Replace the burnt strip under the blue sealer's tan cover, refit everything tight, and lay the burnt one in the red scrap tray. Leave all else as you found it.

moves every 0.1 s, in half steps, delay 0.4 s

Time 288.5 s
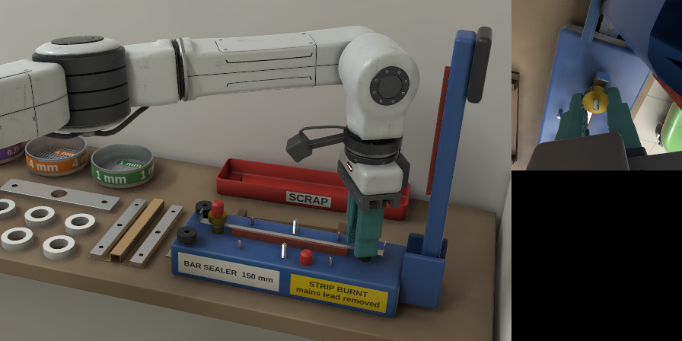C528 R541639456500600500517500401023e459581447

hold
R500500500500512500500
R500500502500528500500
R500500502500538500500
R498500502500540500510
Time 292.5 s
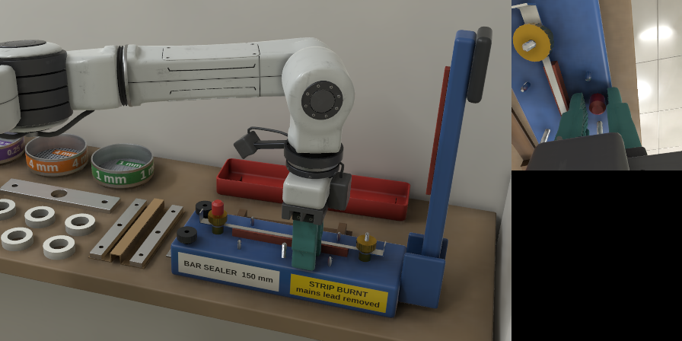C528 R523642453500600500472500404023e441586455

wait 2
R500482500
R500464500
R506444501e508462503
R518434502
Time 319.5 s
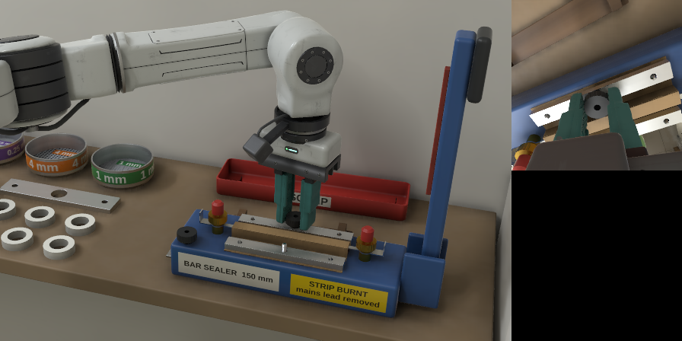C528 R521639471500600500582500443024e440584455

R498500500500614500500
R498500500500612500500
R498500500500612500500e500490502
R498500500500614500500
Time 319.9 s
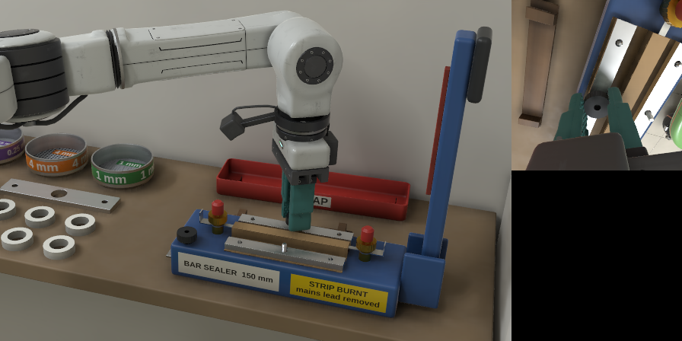C528 R521639471500600500513500401024e439583455

R498500500500614500500
R498500500502606500510
R498500500502564500506
R498500500500514500500
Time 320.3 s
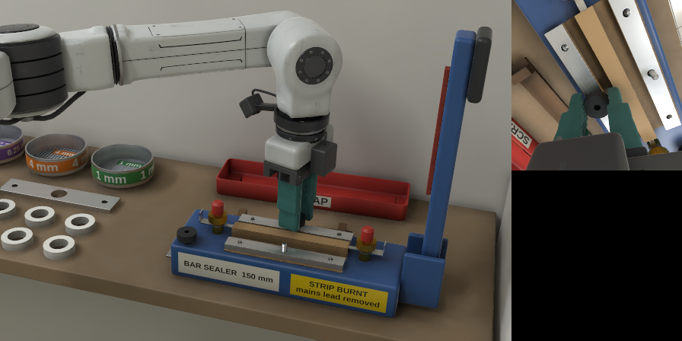C528 R521639470500600500436500423024e439581456

R498500500500456500500e498498500
R498498500500410500500
R500498500500390500500
R500500500500386500500e502502500
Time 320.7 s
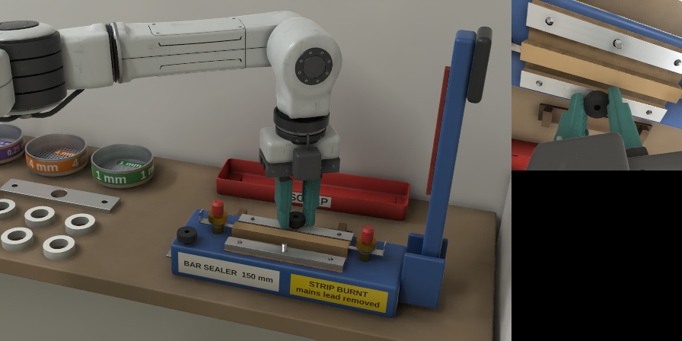C528 R520639470500600500402500482024e439581456

R500500500500386500500
R500498500500386500500
R500500500498386500500e504502500
R500498500500388500500
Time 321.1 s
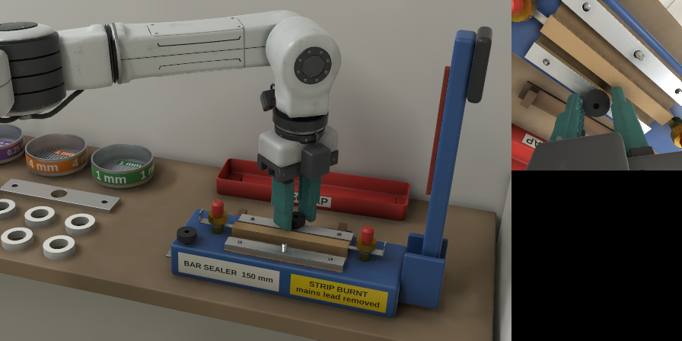C528 R520639471500600500424500435030e439581456

R500498500500388500500
R502498498500388500500
R500500500500386500500e500508498
R500500498500386500500
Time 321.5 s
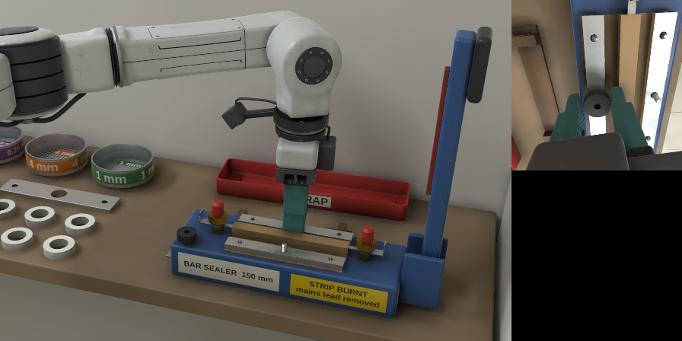C528 R520639471500600500497500400030e439582456

R500500500500386500500e502502500
R500500500500388500500
R500498500500388500500
R500498498500386500500
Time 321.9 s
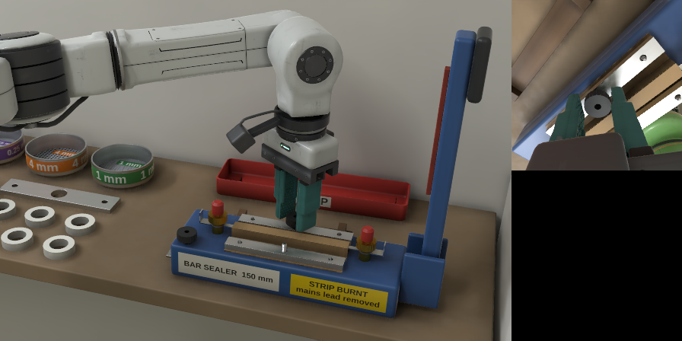C528 R520639471500600500571500430030e439583455

R500498498500386500500e500506498
R500500500500388500500
R500500500500388500500
R500500500500394500500e498510498
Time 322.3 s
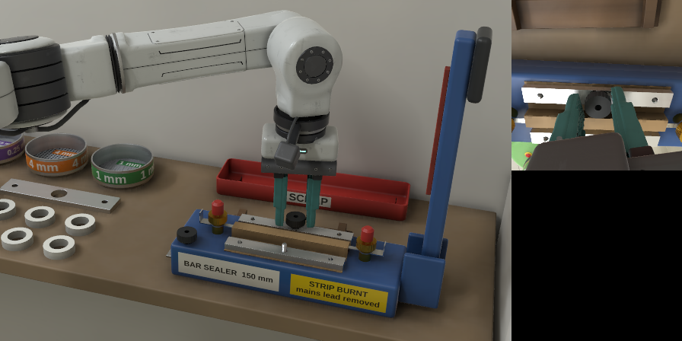C528 R520639471500600500600500505030e440585455

R500498500500432500500
hold
hold
hold
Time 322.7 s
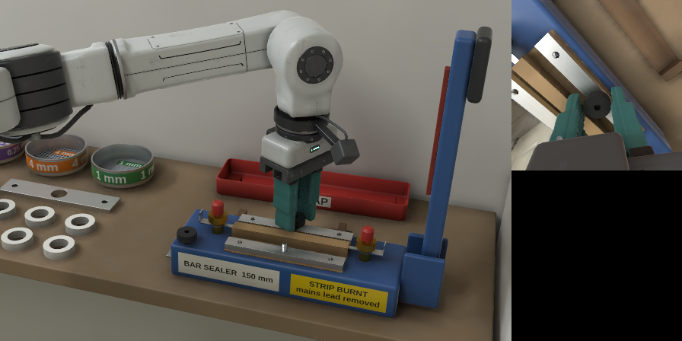C528 R520639471500600500563500577030e440587454

R500500500500502500490
R500500498500512500500
R500500498500550500500
R500498500500588500500e496490502
R500498500500608500500
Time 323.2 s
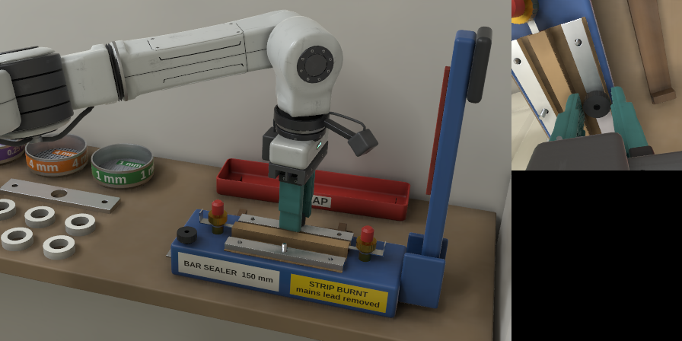C528 R520639471500600500538501593030e440588454

R500498500500612500500
R500498500500614500500e496486502
R500498500500614500500
R500498500500614500500
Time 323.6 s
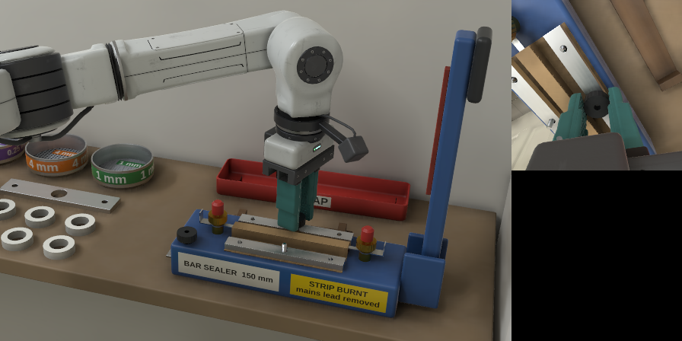C528 R520639471500600500567500574025e440587455

R500498500500612500500
R498498500500612500500e498490502
R498498500500614500500
R498498500500614500500
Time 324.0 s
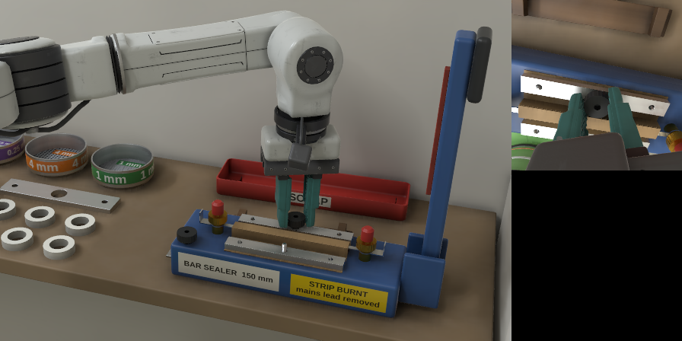C528 R520639471500600500600500501025e440585455

R500498500500612500500e500488502
R500498500500612500500
R498498500500614500500
R498498500500614500500e498490502
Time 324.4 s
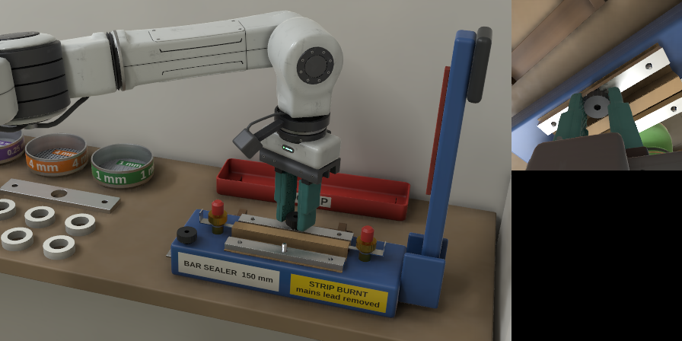C528 R521639471500600500568500427025e440583455

R498498500500614500500
R498498500500614500500
R498498500500612500500
R498498500500612500500e498490502
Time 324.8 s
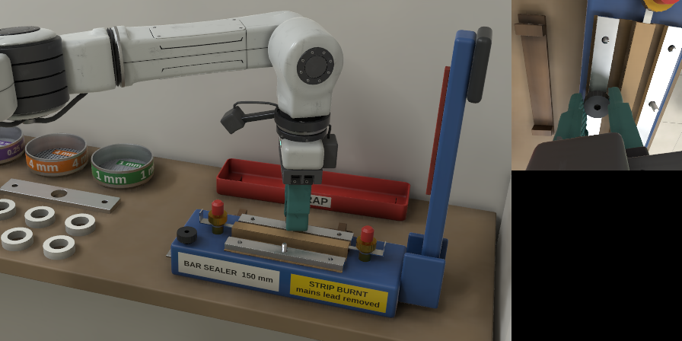C528 R521639470500600500492500400025e440582456

R498498500500606500510
R498498500500566500506
R498498500502514500500
R498498500502454500500
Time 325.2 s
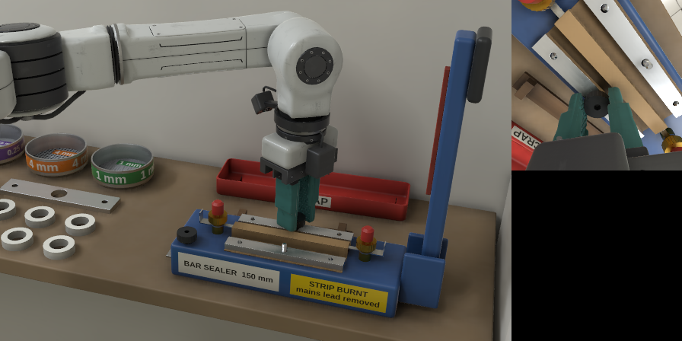C528 R521639470500600500421500438025e439581456

R498498500500410500500e500500500
R500500500498390500500
R500500500500386500500
R500500500500388500500e502504500
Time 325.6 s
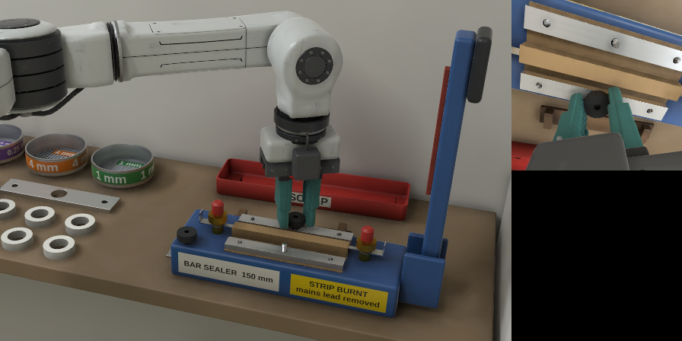C528 R520639470500600500402500481025e439580456

R500498500500388500500
R500498500500386500500
R502500498500386500500
R502500498500388500500e500504498
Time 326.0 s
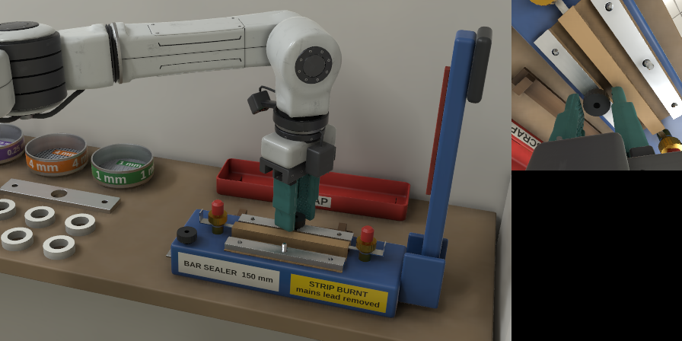C528 R520639471500600500439500421031e439581456

R500500500500388500500
R498498500500386500500
R500500500500386500500e502504500
R500498500500388500500
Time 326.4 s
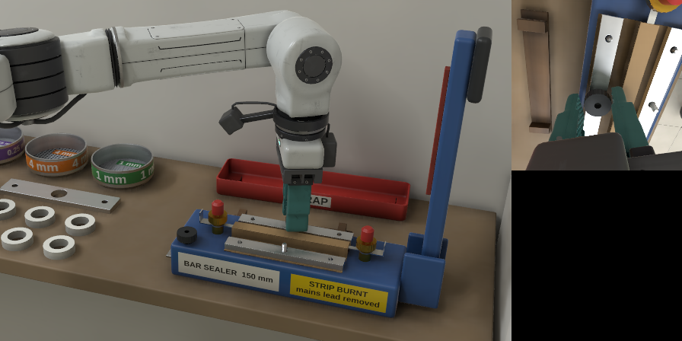C528 R520639471500600500518500402031e439583456

R500498500500388500500
R500500498500386500500e500508498
R500500498500386500500
R500498500500386500500
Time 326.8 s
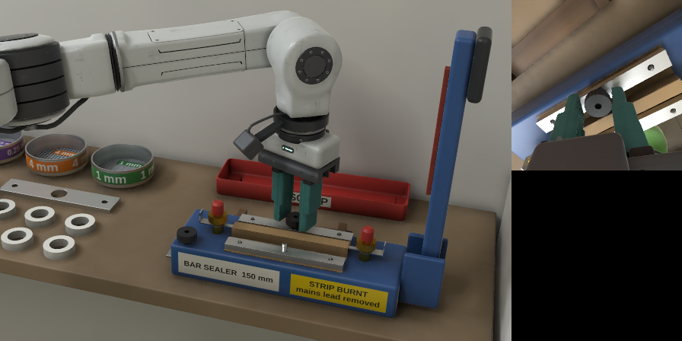C528 R520639471500600500584500446031e439584455

R500500500500388500500e500508498
R500500500500388500500
R500498500500394500500
R500498500500432500500
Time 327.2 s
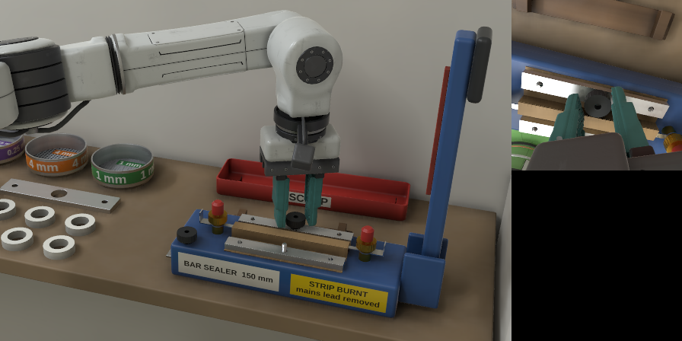C528 R520639471500600500597500526031e440585455

hold
hold
R500500498500500500500
hold
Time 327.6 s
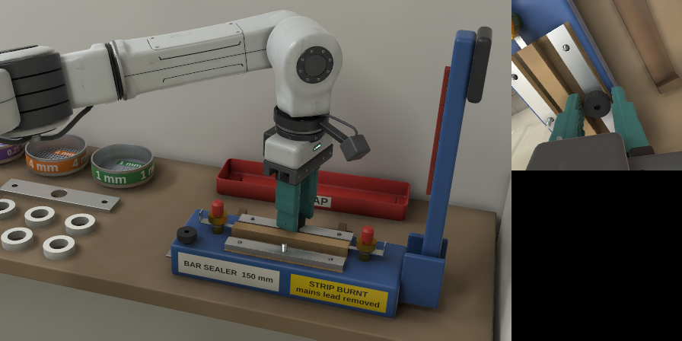C528 R520639471500600500548500588031e440588454

hold
R500500500500502500489
R500500500500512500500e498492502
R500498500500550500500
R500498500500588500500
R500500500500608500500e498490502
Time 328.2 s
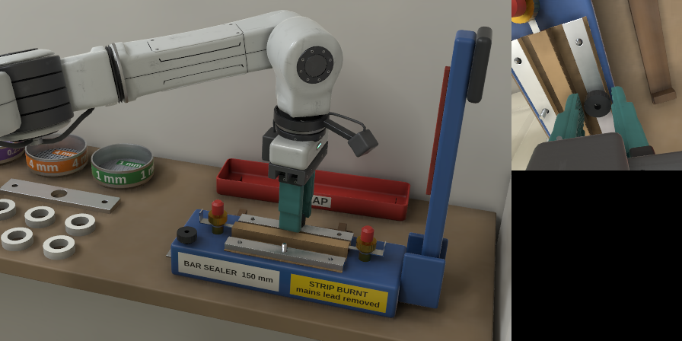C528 R520639470500600500537500593031e440588454

R500500500500614500500
R500500500500614500500
R500500500500612500500e498490502
R500500500500612500500
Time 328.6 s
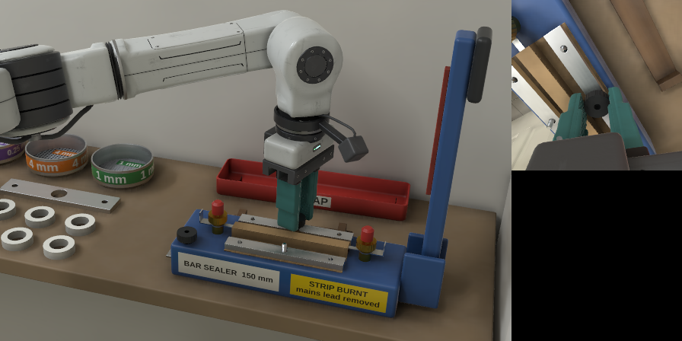C528 R520639471500600500567500575025e440587455

R500500500500614500500
R498500500500614500500e498490502
R498500500500614500500
R498500500500614500500
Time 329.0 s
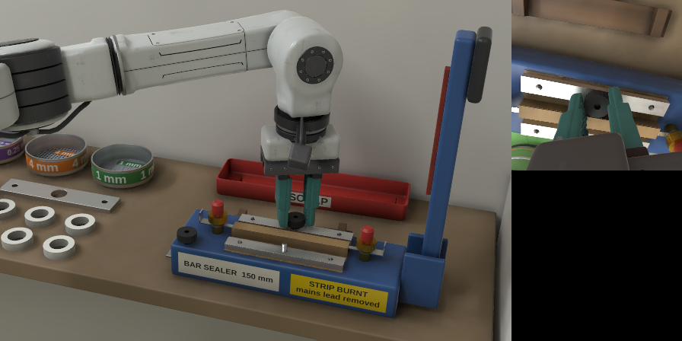C528 R520639471500600500600500502025e440585455

R498500500500612500500e498492502
R498500500500612500500
R498500500500614500500
R498500500500614500500e500490502
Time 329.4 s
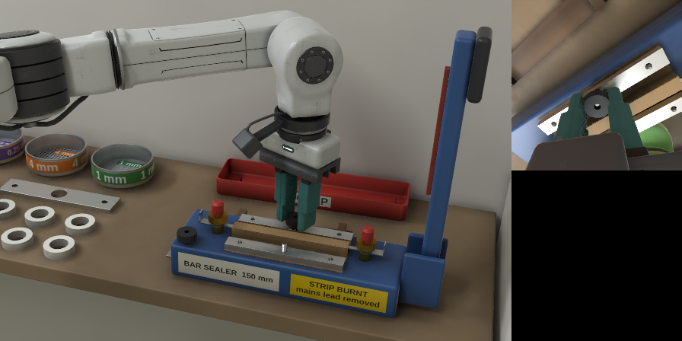C528 R521639471500600500568500427025e439583455

R498500500500612500500
R498500500502612500500
R498500500502614500500
R498500500502614500500e500490502
